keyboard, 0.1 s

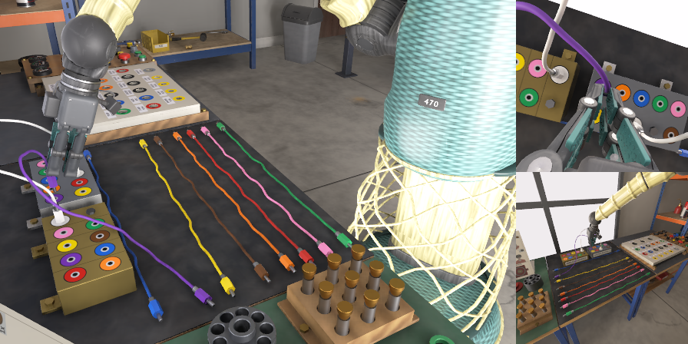R -358 416 725, -33 93 -18, -48 0 88, 8. Base. Camera 531, 0 51 86, 100 0 0

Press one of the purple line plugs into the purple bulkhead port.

> x8
